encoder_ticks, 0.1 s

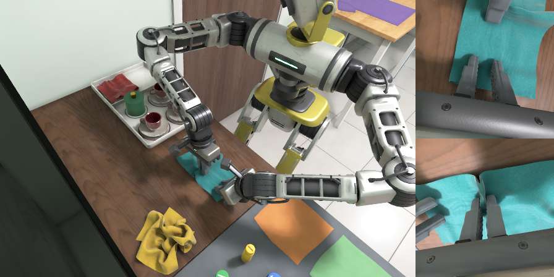R joints 92 29 -104 105 89 -67 84, 415 -53 19, 3 16 -99, -15 -98 -16, 8. L joints 86 37 -104 98 114 -47 -52, 427 28 17, -9 -60 -80, -99 15 0, 19. Torso joints 316. Base. Camera 813 236 750, -53 -38 -76, -63 78 5
3090,2383,862,3238,3058,1282,2998,8,3021,2469,863,3159,3343,1517,1453,19,316,0,0,2048

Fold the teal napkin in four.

3091,2381,861,3236,3059,1280,2999,6,3020,2468,860,3157,3342,1517,1455,19,316,0,0,2048
